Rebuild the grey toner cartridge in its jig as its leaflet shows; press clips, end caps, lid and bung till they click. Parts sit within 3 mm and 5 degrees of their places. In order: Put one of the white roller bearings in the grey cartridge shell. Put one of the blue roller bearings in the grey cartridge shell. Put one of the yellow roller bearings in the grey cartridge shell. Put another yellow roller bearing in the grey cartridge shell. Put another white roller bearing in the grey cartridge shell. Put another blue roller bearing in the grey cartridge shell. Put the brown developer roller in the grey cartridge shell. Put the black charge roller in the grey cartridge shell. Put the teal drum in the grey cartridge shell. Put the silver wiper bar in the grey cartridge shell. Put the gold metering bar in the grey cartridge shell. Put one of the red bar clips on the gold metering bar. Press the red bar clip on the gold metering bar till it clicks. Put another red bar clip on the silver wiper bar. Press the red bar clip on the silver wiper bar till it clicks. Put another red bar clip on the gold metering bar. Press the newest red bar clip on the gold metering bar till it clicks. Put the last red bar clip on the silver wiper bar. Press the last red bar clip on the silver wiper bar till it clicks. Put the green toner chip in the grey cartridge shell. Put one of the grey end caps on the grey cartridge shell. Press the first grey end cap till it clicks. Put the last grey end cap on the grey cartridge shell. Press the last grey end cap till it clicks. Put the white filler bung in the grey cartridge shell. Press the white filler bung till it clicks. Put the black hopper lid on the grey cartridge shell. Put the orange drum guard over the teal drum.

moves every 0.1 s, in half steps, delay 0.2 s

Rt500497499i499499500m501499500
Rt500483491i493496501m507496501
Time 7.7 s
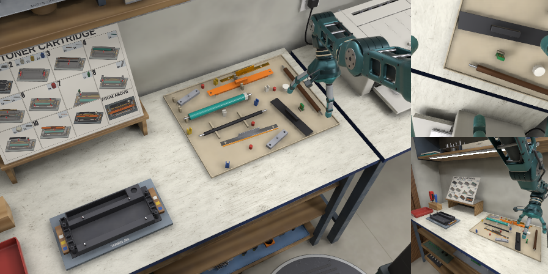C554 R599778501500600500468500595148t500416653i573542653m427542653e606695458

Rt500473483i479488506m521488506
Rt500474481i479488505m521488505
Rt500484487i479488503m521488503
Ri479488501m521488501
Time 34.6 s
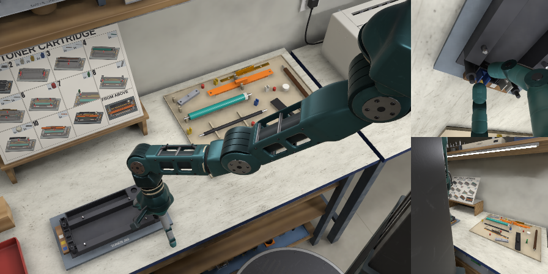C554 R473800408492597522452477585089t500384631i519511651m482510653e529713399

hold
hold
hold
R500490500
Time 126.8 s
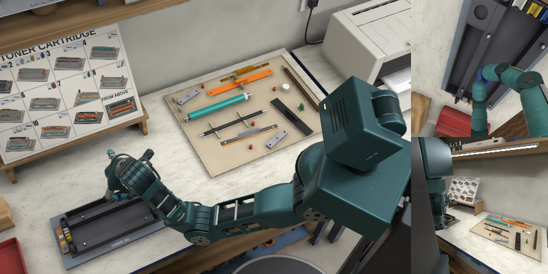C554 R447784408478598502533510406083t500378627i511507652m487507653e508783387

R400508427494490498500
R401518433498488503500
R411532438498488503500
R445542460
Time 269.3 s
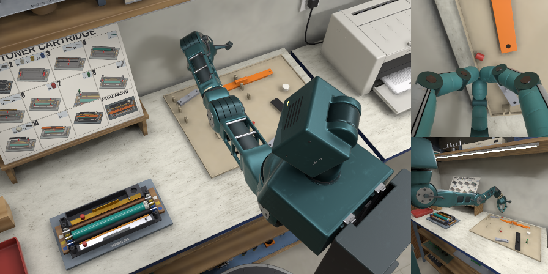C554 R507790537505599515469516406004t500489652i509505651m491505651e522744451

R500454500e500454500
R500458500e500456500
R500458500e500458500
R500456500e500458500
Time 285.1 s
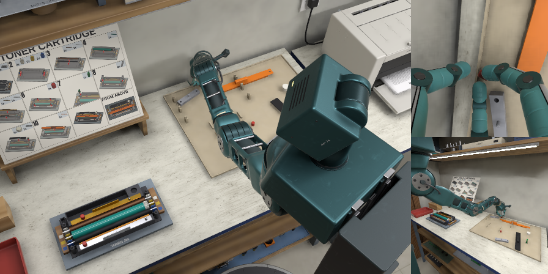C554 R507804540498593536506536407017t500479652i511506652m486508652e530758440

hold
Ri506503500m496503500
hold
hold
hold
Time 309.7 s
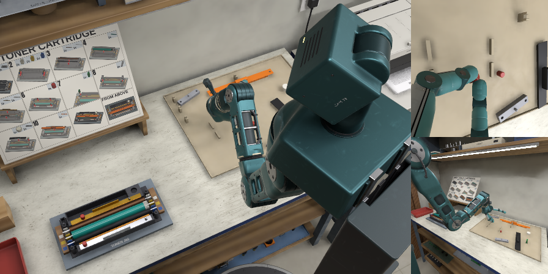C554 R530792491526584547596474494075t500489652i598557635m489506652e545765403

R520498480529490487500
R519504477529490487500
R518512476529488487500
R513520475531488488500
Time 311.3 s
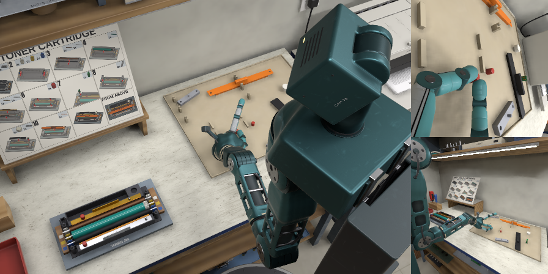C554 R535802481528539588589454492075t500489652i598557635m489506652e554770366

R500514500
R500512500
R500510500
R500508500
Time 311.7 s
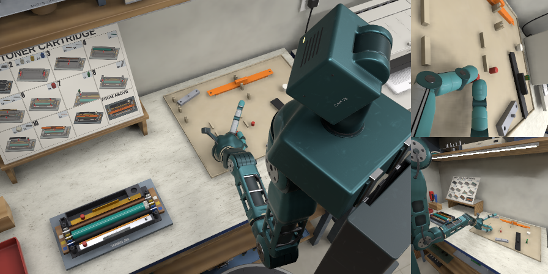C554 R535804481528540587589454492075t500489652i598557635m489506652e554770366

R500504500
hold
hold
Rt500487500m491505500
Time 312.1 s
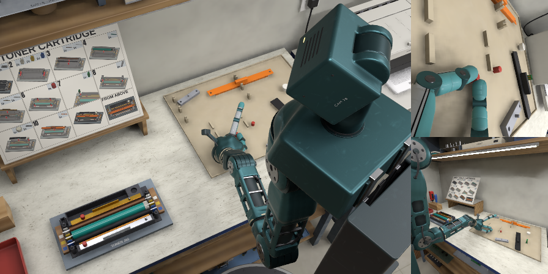C554 R535806481528540587589454492075t500489652i598557635m489506652e554770367

Rt500488498m491505499
Rt500489497m491505499
Rt500496500m494503500
Rt500501502m497502502
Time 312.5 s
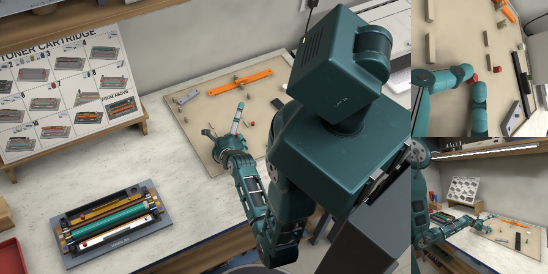C554 R535806481528540587589454492084t500480651i598557635m484509652e554770366

Rt500503503m497502504
Rt500503501m500500503
Rm500500503
Rt500501500m502499501
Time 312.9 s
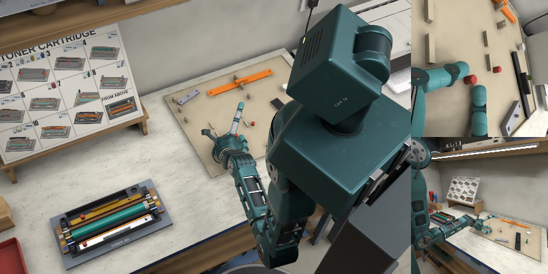C554 R535806481528540587589454492088t500478652i598557635m481511653e554770367

Rm503498499
Rm504498497
Rm501500497
R500498500m499500497
R500488500m498501500
R500474500t500499500m498501501
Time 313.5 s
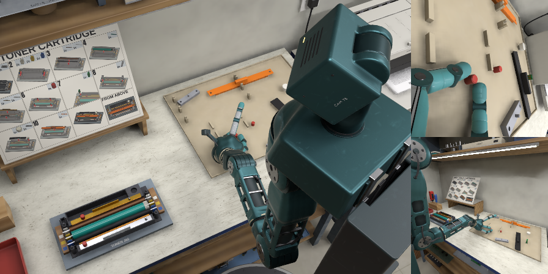C554 R535806481528540587589454493084t500480652i598557635m484509652e554770366

R498450503496502502500m498501501
R494432505486504505500
R480434518470508510500
R468452527454512516500
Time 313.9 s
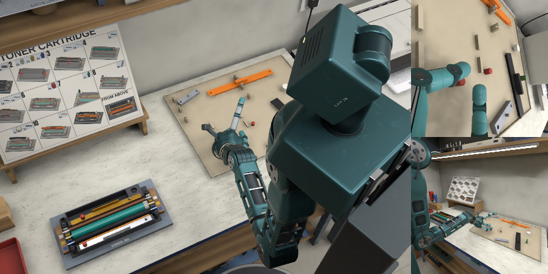C554 R535799482528542586589455493087t500479652i598557635m482510652e554770367

R469476522447512518500
R477496511446512520500
R492512497446514520500
R505518489446514523500
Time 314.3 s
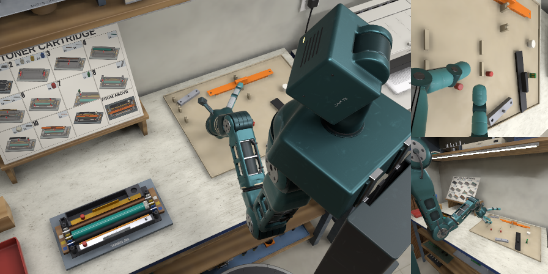C554 R530791485527566570593463498087t500479652i598557635m481511652e548770385

R517520487448512524500
R525520493450512525500
R529518501451512526500
R530514507455512524500
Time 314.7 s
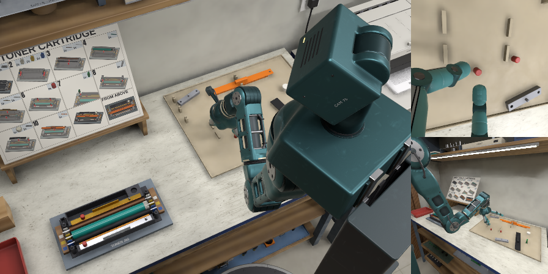C554 R531796482517593532598482500087t500479652i598557635m481511652e547765402

R523512506466510520500
R511514505478506514500
R503510502490502507500
hold
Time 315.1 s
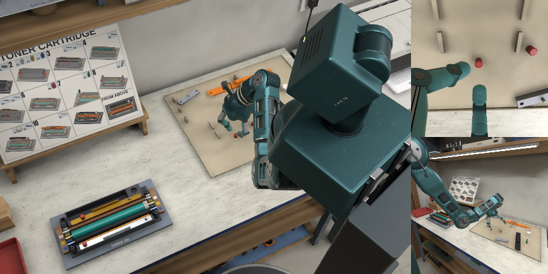C554 R536799482501600503600499495087t500479652i598557635m481511652e552760415

hold
Rt500502500i495497504m501499500
Ri484491512
Ri482489513
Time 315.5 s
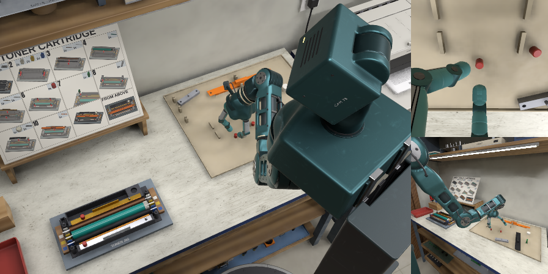C554 R536800482499600500600501495087t500479652i598557635m481511652e553759417

Ri481489512
Ri480489509
Ri480488508
Ri479488506
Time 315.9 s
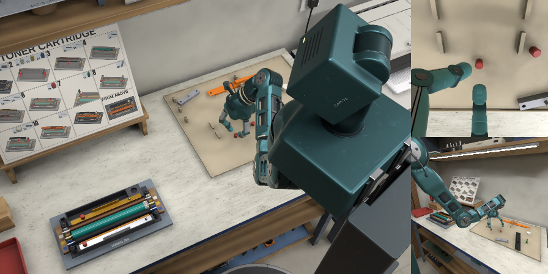C554 R536800482499600500600501495069t500480652i578545649m482510652e553759417

Ri479488504
Ri479488502
Ri479488500
Ri479488498
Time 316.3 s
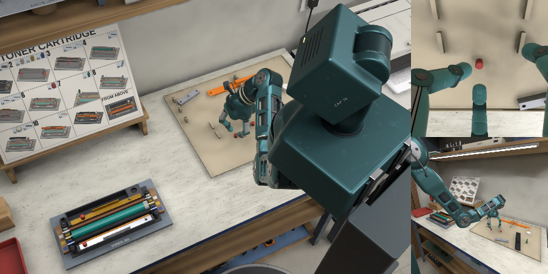C554 R536800482499600500600501495052t500480652i555532656m482510652e553759417

Ri480489497
Ri483490497
Ri487493497
hold
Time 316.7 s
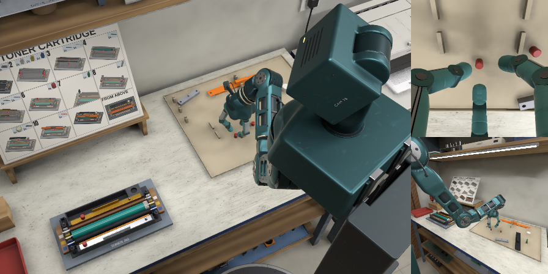C554 R536800482499600500600501495031t500480652i527516655m482510652e553759417

hold
hold
R499510502t500499500
R497522500500500497500
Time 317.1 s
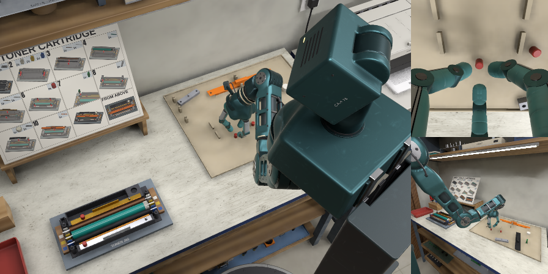C554 R536800482499600500600501495023t500480652i518510652m482510652e553759417

R498528499
R498528499
R500522500
R500516500
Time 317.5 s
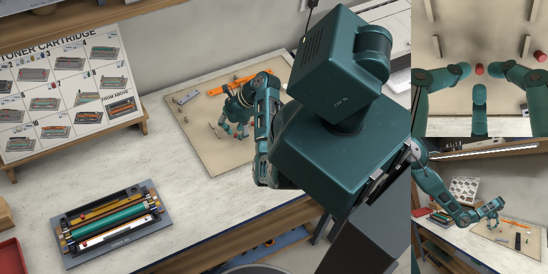C554 R535805482501600500600499495024t500480652i517510652m483510652e552759416

hold
hold
hold
Rt500504500i496498500m504498500
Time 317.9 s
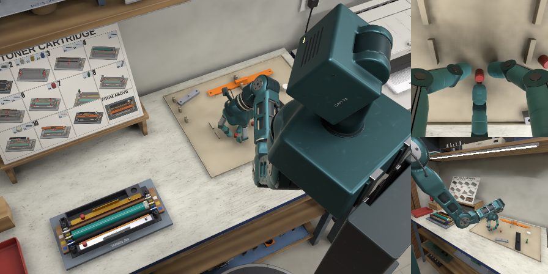C554 R535807482501600500600499495024t500480652i517510652m483510652e552759416

hold
Rt500504500i496498500m504498500
Rt500504500i496498500m504498500
Rt500501500i499499500m501500500
Rt500508496i489494494m511494494
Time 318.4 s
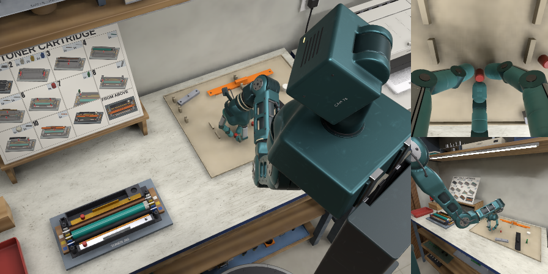C554 R535807482501600500600499495015t500484652i514508652m486508652e552759416

Rt500501500i498499500m502499500
Rt500507497i490495495m509495495
Rt500518491i478487485m522487485
Rt500527482i468482472m532482472
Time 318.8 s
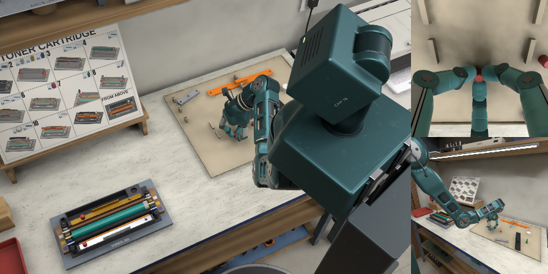C554 R535807482501600500600499495009t500486652i511506652m489506652e552759416

Rt500523485i472484477m528483477
Rt500521487i476486481m526485480
Rt500519489i478487483m524486482
hold
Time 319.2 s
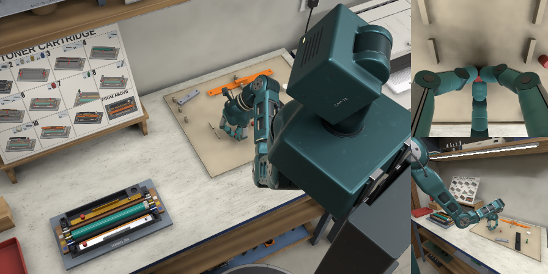C554 R535807482501600500600499495005t500488651i508505650m490506651e552759416

Rt500518489i478487484m523486483
Ri479488484
hold
R500492500i480488485m522487484
R500478500
R494454495
R480430483
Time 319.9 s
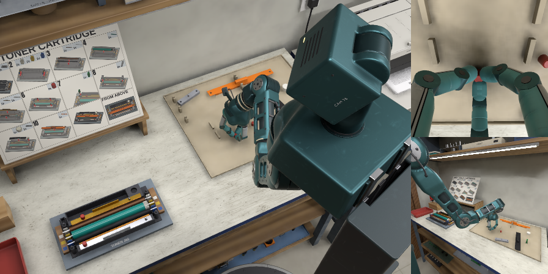C554 R535807482501600500600499495005t500488651i508505651m490506651e552759416

R457426464
R429446438
R410472420
R402488414
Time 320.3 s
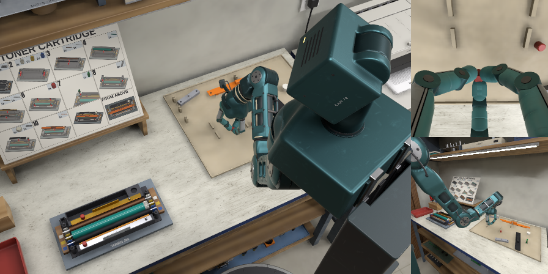C554 R533796480501600501600500494005t500488651i508505651m490506651e550759415

R400496413m522486483
R402500414m522486483
R403502415m522486483
R402502417m522486483
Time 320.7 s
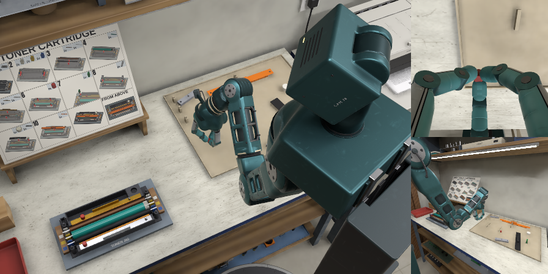C554 R510790462501600501600499494005t500488651i508505651m490506651e543764405

R401500416m522486483
R402500414m522486483
R403500415m522486483
R402500417m522485483
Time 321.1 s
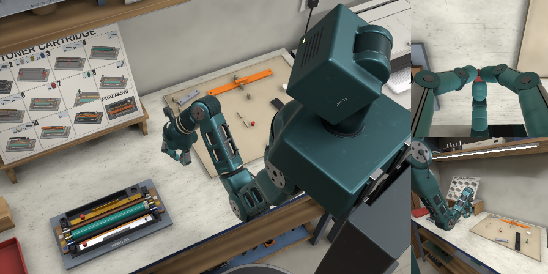C554 R489790444501600500600499495005t500488651i508505651m490506651e537766396

R402502417m522485483
R405504419m522485483
R422508431m522485483
R445516453m522485483
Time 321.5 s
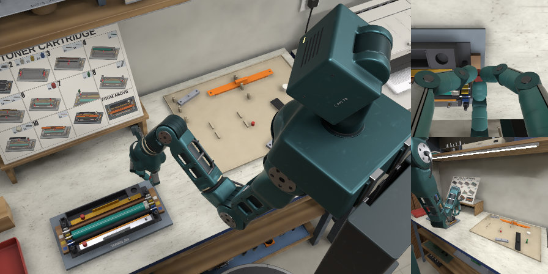C554 R467791426501600500600499494005t500488651i508505651m490506651e530766391

R472518474m521485483
Ri480488486m521485484
R500502500m521485484
Rm521485483
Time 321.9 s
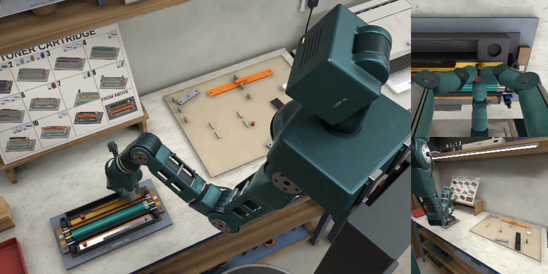C554 R454793416501600500600499494005t500488651i508505651m490506651e524765388

Rm521485483
R500502500i480488486m521485484
R500506503500500503500i480488486m521485484
R500510503i480488486m521485484
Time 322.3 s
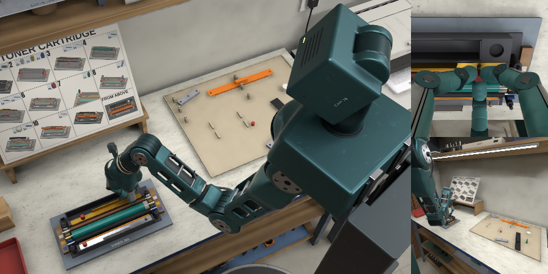C554 R454794416501600500600499495005t500488651i509505651m490506651e525765388

R502512501i480488486m521485484
R500510500i481488486m520485484
R500510500m520485484
Rm520485484
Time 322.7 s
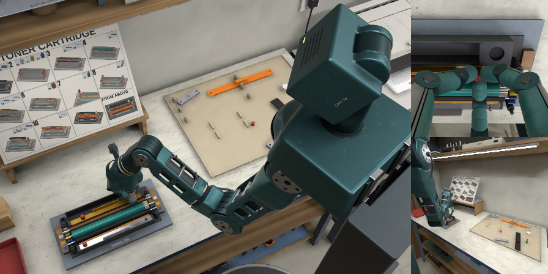C554 R454795416499600500600501495005t500488651i509505651m490506651e526765387

Rt499518489m521485484
R500500500t499518489m521485484
Rt499518489i480488486m521485484
Rt499518489m521485484
Rt500509495i490494494m511492493
Rt500501500i499500500m501500500
Rt500499500i501500500m499500500
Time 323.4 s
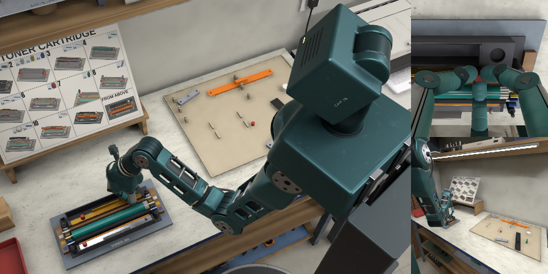C554 R454797416499600500600501495005t500488651i509505651m490506651e526765387

Rt500499500i501501500m499501500
Rt500499499
hold
Ri500500499m500500499
hold
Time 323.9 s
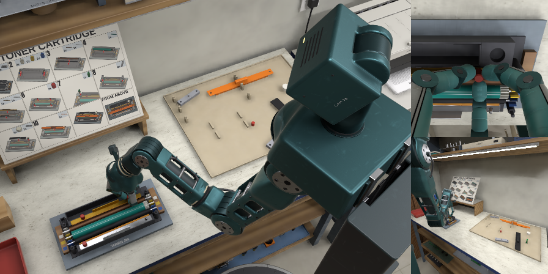C554 R454797416499600500600501495010t500485651i511506652m488507651e526765387

hold
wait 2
R500498500
R500494500
R500488500
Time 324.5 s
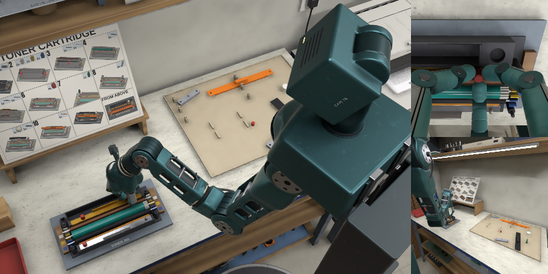C554 R454797416499600500600501495011t500485651i511506651m488507651e526765387

R500482500
R500480500
R500486500
R500494500
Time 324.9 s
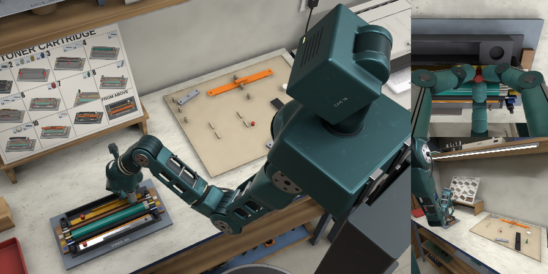C554 R454795416499600500600501495011t500485651i511506651m488507651e525765387

R500498500
hold
hold
R500506500
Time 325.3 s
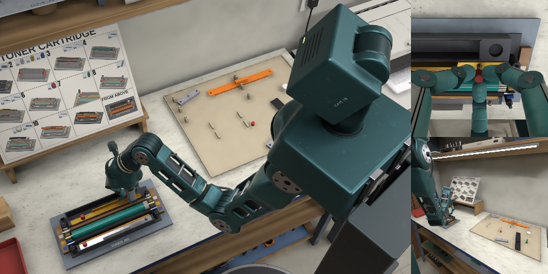C554 R454793416499600500600501494011t500485651i511506651m488507651e525765388

R501512498
R501514498
R501512498
R500510500
R500510500
